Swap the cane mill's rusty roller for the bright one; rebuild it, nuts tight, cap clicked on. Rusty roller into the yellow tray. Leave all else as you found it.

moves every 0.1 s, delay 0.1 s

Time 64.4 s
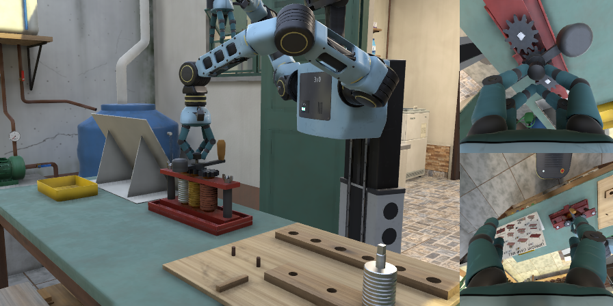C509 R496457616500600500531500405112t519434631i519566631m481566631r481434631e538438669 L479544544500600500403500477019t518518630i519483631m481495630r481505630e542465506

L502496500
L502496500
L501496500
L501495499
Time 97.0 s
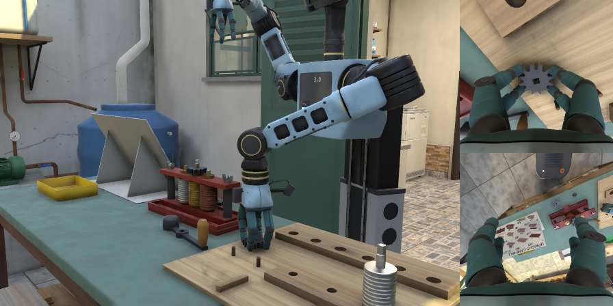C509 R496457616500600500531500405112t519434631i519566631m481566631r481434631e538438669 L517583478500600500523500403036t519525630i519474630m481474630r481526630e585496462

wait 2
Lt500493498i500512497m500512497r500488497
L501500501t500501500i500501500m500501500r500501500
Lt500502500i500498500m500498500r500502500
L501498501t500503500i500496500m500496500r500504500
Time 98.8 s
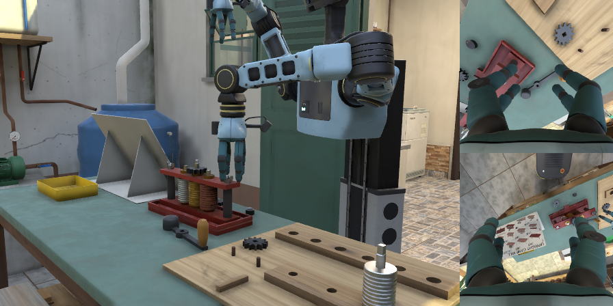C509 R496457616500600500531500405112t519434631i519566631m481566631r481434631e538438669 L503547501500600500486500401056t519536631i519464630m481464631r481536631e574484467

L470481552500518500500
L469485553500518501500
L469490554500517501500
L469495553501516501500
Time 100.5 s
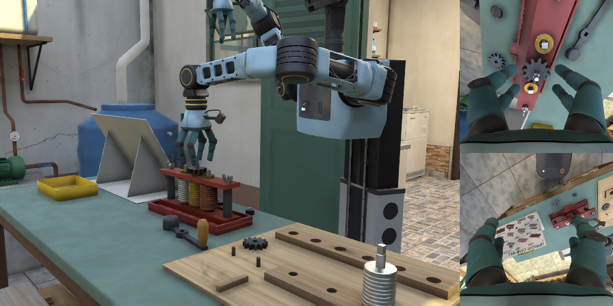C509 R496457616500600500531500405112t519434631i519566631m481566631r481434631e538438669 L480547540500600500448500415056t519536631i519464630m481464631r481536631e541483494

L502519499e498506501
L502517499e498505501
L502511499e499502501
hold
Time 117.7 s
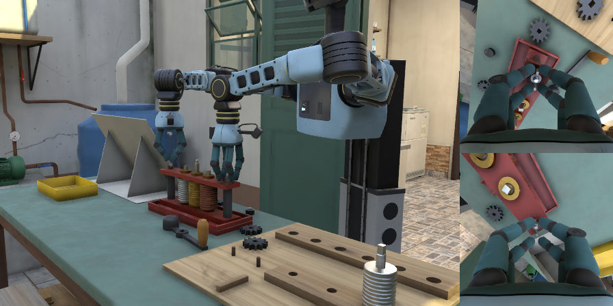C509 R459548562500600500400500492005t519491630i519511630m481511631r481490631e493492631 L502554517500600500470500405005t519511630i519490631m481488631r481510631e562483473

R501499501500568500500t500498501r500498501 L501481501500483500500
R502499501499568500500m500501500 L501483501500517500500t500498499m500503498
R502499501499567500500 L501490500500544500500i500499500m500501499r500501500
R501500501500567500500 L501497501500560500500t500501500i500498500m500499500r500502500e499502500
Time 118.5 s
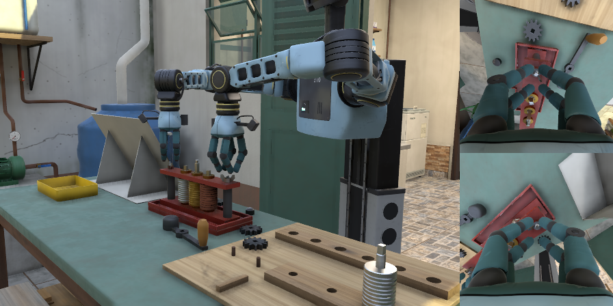C509 R459549562500600500500500600007t519488631i519512631m481512631r481488631e493491631 L502549517500600500430500429007t519511630i519489631m481489630r481511631e563482472

R501499501500567500500 L501499501500568500500e499502500
R501500501500567500500 L501500501500567500500
R501501501500563499500 L501500501500567501500
R501509501500545499500 L501500501500567501500
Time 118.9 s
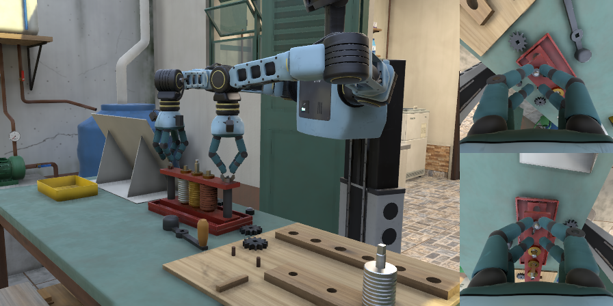C509 R459549562500600500580500559007t519488631i519512631m481512631r481488631e493491631 L502549517500600500401500514008t519512631i519488631m481488631r481511631e563484472

R501517501500519500500 L501499500500568501500
R501516501500484500500i500501500e500505497 L501499500499568500500e498502501
R501508501500456500500 L501500500499567500500
R501501501500439500500 L501499501500567500500
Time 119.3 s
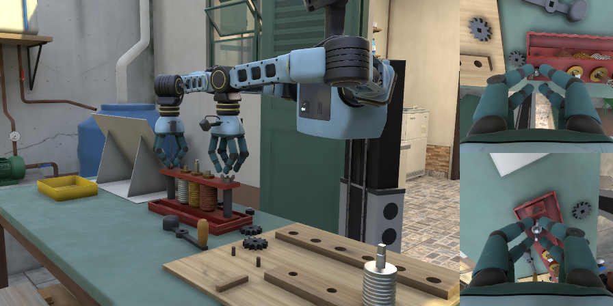C509 R459553562500600500591500541007t519488631i519512631m481512631r481488631e493492631 L502549517500600500436500576008t519512631i519488631m481488631r481512631e563485472

R501499501499434501500i500499499 L501501501500564500500
R501500501499433501500i500498499 L501509501500545500500
R501500501499432500500i500497499r500502499 L501517501500519500500
R501500501500432500500 L501516501500483500500e496503502
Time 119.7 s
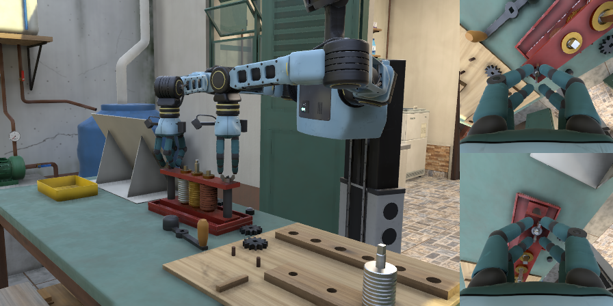C509 R459554562500600500538500593010t519488631i519514632m481512631r481487632e493493631 L502550517500600500505500600008t519512631i519488631m481488631r481512631e563487471

R501500501500432500500i500496499 L500508501500456500500e497498502
R501499501500433501500r500502499 L501501501500439501500
R501499501500432501500i500496499 L501499501500434501500
R501499501500432500500 L501499500500433500500t500499500
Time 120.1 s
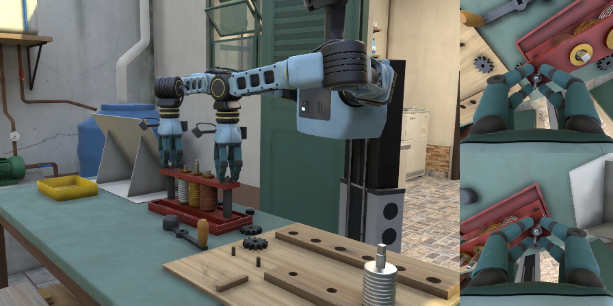C509 R459554562500600500457500590009t519488631i519513631m481512631r481487631e493494631 L502554517500600500468500595009t519513631i519488631m481487631r481512631e563487472

R501499501500432500500i500496499 L501500500500432500500
R501499501500433500500r500502499 L501500500500432500500e498496502
R501500501500433500500r500503499 L501500501500432500500t500498500
R501500501500433500500 L501499501500433500500
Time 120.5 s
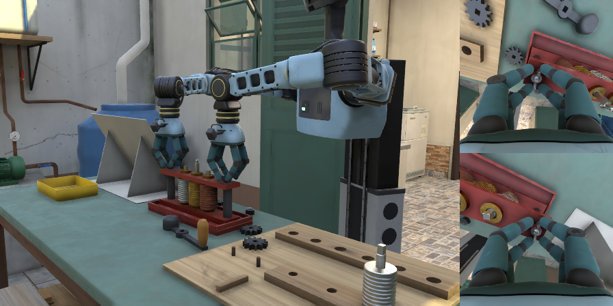C509 R459554562500600500404500529008t519488631i519512631m481512631r481487631e493494631 L502554517500600500408500540009t519513631i519488631m481487631r481512631e563487472

R501499500500436500500i500497498 L501499501500433500500m500502499
R501499500499455500500 L501499501500432500500t500498499
R501499501499477500500 L501500501500432500500e498496502
Ri500498499 L501500501500432500500t500498499
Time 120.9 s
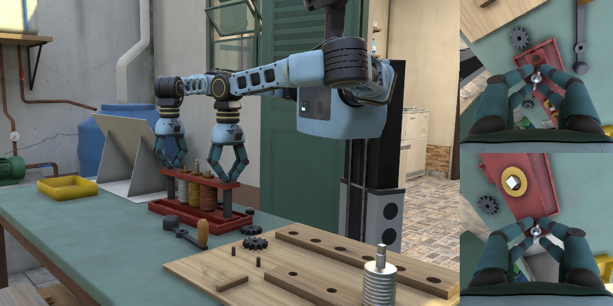C509 R459554562500600500410500456007t519488631i519511631m481512631r481487631e493495631 L502554517500600500408500460008t519513632i519488631m481487631r481512631e563486472

L501499501500433500500m500503499
Ri500499500r500503500 L501499501500433500500
L501499501500436500500e498497502
L501499501500455500500
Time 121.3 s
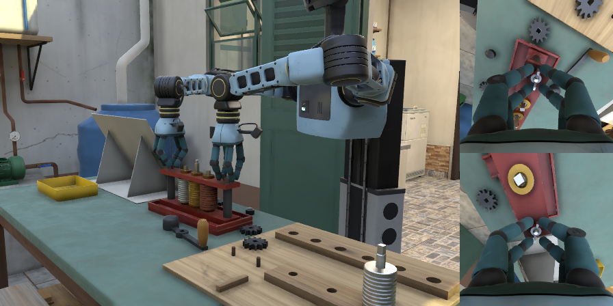C509 R459554562500600500413500451007t519488631i519511630m481512631r481488631e493495631 L502554517500600500468500405008t519512631i519488631m481487631r481512631e563485472

R501500501i500499500r500503499 L501499501500477500500
hold
hold
Lm500504499
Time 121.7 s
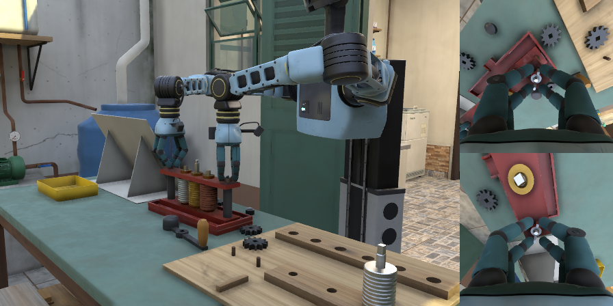C509 R459554562500600500413500451007t519488631i519511631m481512631r481488631e493495631 L502554517500600500507500400008t519512631i519488631m481487631r481512631e563484472

hold
hold
Ri500500501r500502499
R501498501 Lm500503499
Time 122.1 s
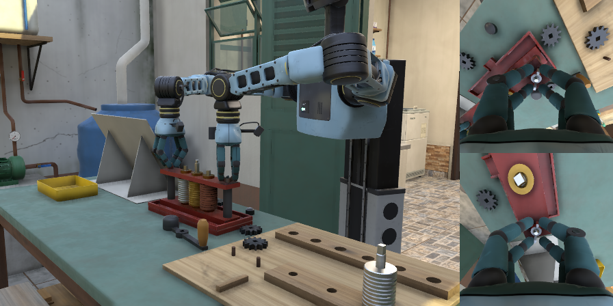C509 R459554562500600500413500451007t519488631i519511631m481512631r481488631e493495631 L502554517500600500507500400008t519512631i519488631m481488631r481512631e563484472

R501490501 L501491500m500503500
R501482501500502500500 L501482500500503500500
R501482501500521500500i500500499 L501482500500521500500
R502489501500543500500r500501499 L501489501500543500500
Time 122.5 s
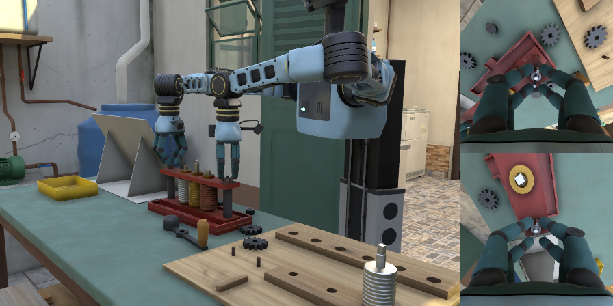C509 R459551562500600499413500451007t519488631i519512632m481512631r481489631e493494631 L502551517500600500506500400007t519511631i519488631m481488632r481512631e563483472

R501496500500560500500r500499500 L501496501500559500500t500501500m500499499e498501501
R501500501500566500500r500498501 L501499501500565500500m500498500e498502501
R501500501500567500500e500496496 L501500501500567500500
R501500501500567500500 L501500501500568500500m500498500
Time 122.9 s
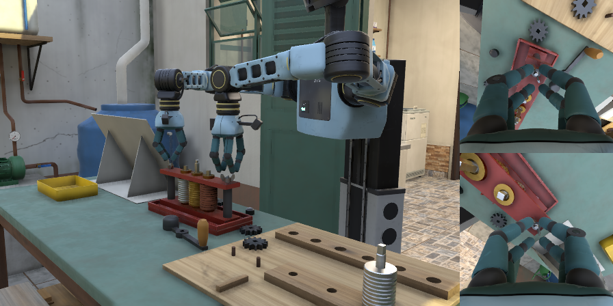C509 R459548562500600500401500511007t519488631i519512631m481512631r481489631e493492631 L502548517500600500448500415007t519512631i519488631m481490631r481512631e563483472

R501499501500567500500 L501499501500568500500
R501499501500567500500 L501499501500567500500
R501499501500568500500 L501499501500567501500
R501499501500568500500 L501499501500567501500e500501500
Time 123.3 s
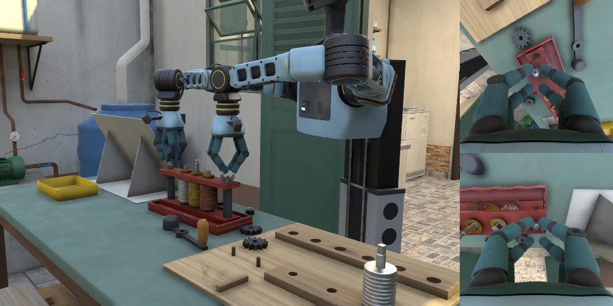C509 R459548562500600500440500580007t519488631i519512631m481512631r481488631e493491631 L502548517500600500402501481008t519512631i519488631m481488631r481512631e563485472

R501500501500568500500 L501500500500568501500
R502500501500567500500 L501500500499568500500
R502499501500567500500 L501500501499568500500
R501499501500567500500 L501499501500567500500
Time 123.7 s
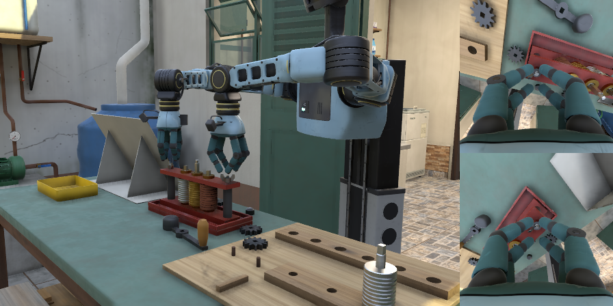C509 R459549562500600500519500598007t519488631i519512631m481512631r481488631e493491631 L502548517500600500420500560008t519512631i519488631m481488631r481512631e563485472

R501499501500568500500 L501499501500567500500
R501501501500565500500e501496498 L501500501500565500500e498502501
R501508501500547500500 L501508501500547500500
R501516501500522500500 L501516501500522500500
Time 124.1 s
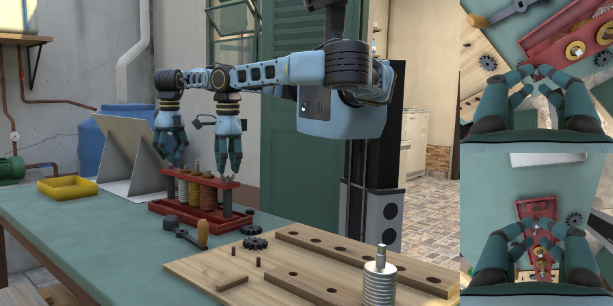C509 R459549562500600500585500553007t519488631i519512631m481512631r481488631e493490631 L502549517500600500489500599008t519512631i519488631m481488631r481512631e563487471

R501516501500487500500 L501516501500487500500
R501509501499458500500 L500510501500458500500
R501502501499440500500 L501503501500440501500
R501500502500434500500 L501500500500434501500e499498501
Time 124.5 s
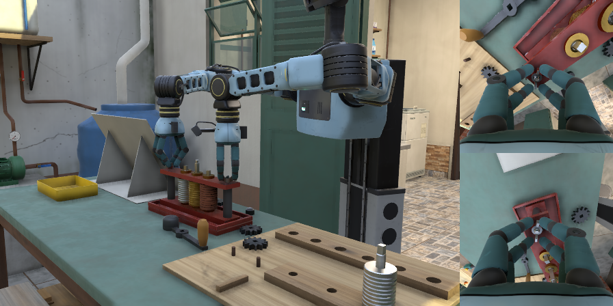C509 R459553562500600500585500553008t519488631i519513631m481512631r481488631e493491630 L502553517500600500489500599008t519512631i519488631m481488631r481512631e563489471

R501500501500433501500 L501499500500433500500t500499500m500501500
R501500501500432501500i500498500 L501499500500432500500
R501500501500432500500r500501499 L501500501500432500500e499497501
R501500501500432500500 L501500501500432500500t500498500m500502500
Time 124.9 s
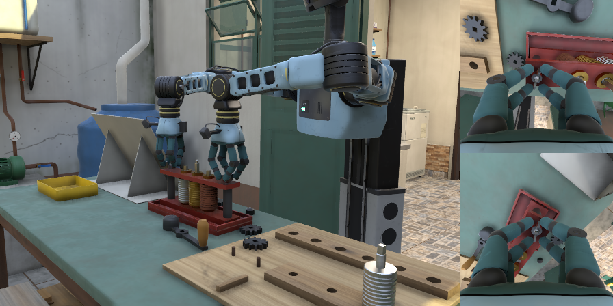C509 R459553562500600500520500598009t519488631i519514631m481512631r481487632e493493631 L502553517500600500420500560009t519514631i519488631m481487631r481512631e563488471

R501500501500433500500i500497499r500502499 L501500501500433500500
R501500501500433500500 L501499500500432500500t500497500
R501499501500433500500i500496499 L501499501500432500500e498496502
R501499500499432500500r500503499 L501499501500432500500t500498499m500502499
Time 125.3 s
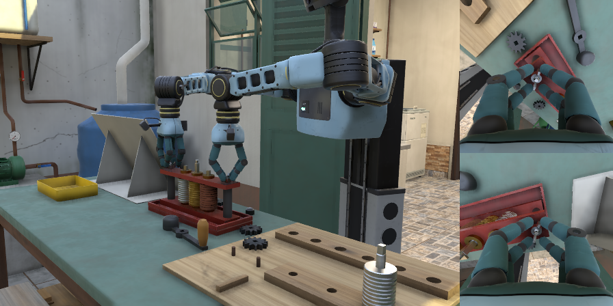C509 R459554562500600500441500581009t519488631i519513631m481512631r481487631e493493631 L502553517500600500402500482009t519513632i519488631m481487631r481512631e563487472

R501499500499432500500 L501500501500433500500t500498499m500503499
R501500501500432500500 L501500501500433500500
R501500501500432501500 L501499501500433500500
R501498501500435500500i500497499 L501498500500435500500e497495503
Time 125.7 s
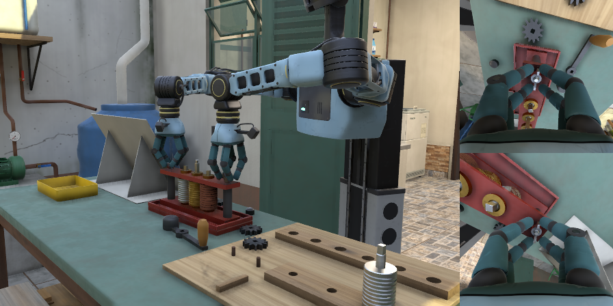C509 R459553562500600500401500511008t519488631i519512631m481512631r481487631e493494631 L502554517500600500447500415008t519512631i519488631m481488631r481512631e563486472

R501490501500453500500 L501490500500453500500t500499499
R501482501500478500500r500503500 L501482501500478500500
R501482501500513500500 L501482501500513500500
R501489501500542500500 L501490501500541500500
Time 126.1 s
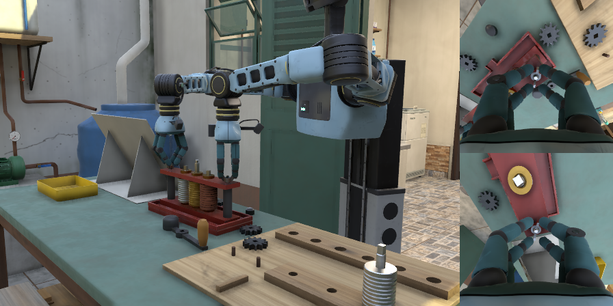C509 R459551562500600500412500452007t519488631i519511631m481512631r481488631e493493631 L502551517500600500505500400007t519511631i519488631m481488631r481512631e563484472

R501497501500560500500i500501500r500499500 L501497501500559500500t500501500m500499500
R501500501500566500500i500502500e501495499 L501500501500566500500
R501500501500567500500 L501500501500567500500
R501499501500567500500r500499500 L501499501500568500500
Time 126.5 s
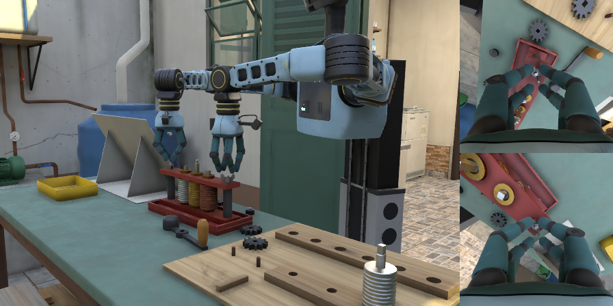C509 R459548562500600500401500510006t519488631i519511631m481512631r481489631e493492631 L502548517500600500448500415007t519511630i519488631m481489631r481512631e563485472

R501499501500568500500 L501499501500568500500e498501501
R501499501500568500500 L501499500500568500500
R501499501500568500500 L501499501500567501500
R501499501500567500500 L501500501500567501500
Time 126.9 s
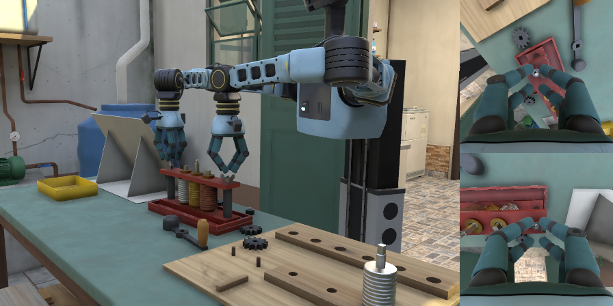C509 R459548562500600500441500580007t519488631i519512631m481512631r481488631e493490631 L502548517500600500402500481008t519512630i519488631m481488631r481512631e563485472

R502499501500567500500 L501499501500567501500
R502500501500567500500 L501500501499568500500e498502501
R501500501500568500500 L501499501499568500500
R501500501500568500500 L501499501500568500500
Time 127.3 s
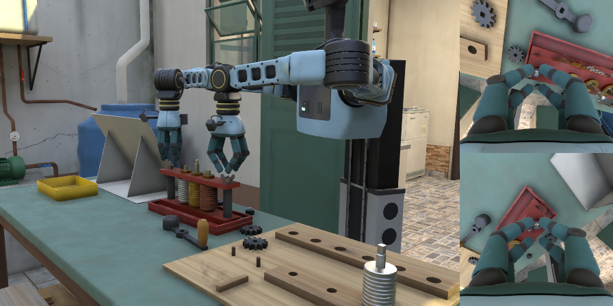C509 R459548562500600500519500598007t519488631i519512631m481512631r481488631e493490631 L502548517500600500420500560008t519512630i519488631m481488631r481512631e563487471

R501499501500568500500 L501499501500567500500
R501500501500565500500 L501501500500565500500
R501508501500546500500 L501509501500546500500e497504501
R501517502500522500500 L501517501500522500500e497505501
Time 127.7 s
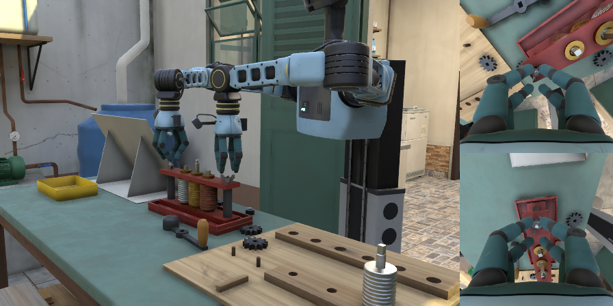C509 R459548562500600500585500553007t519488631i519512631m481512631r481488631e494489631 L502548517500600500489500599008t519512630i519488631m481488631r481512631e563488471

R501516502500487500500 L501516501500487500500e499503500
R501509501500458500500 L501509500500458500500e498503501
R501502501500440500500 L500501501500440501500e500499500
R501500501500434500500i500499500 L501499500500434500500t500500501
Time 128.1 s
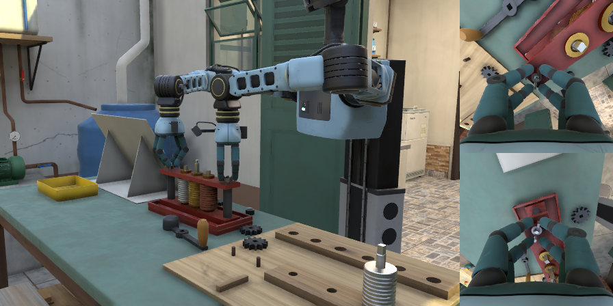C509 R459553562500600500585500553009t519488631i519513631m481512631r481488631e493491631 L502553517500600500489500599008t519513631i519488631m481488631r481512631e563489471

R501500501500433501500 L501500500500433500500
R501500500500432501500i500498500 L501500500500432500500t500499500
R501500501500432500500 L501500501500432500500t500497499m500501500
R501500501500432500500r500502500 L501500501500432500500e498495502
